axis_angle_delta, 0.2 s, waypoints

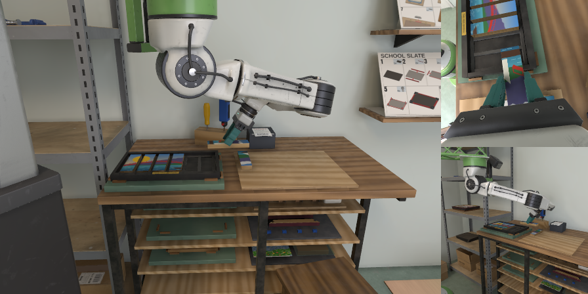R 766 159 961, -34 45 -83, 80 60 0, 41. Base. Camera -200 -433 1335, 79 51 -34, 54 -84 0

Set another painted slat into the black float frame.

position: -2.4 1.6 0.1; rotation: 0.00 0.00 1.00 16.0; gripper: 3.1
base: 0.0 0.0 0.0
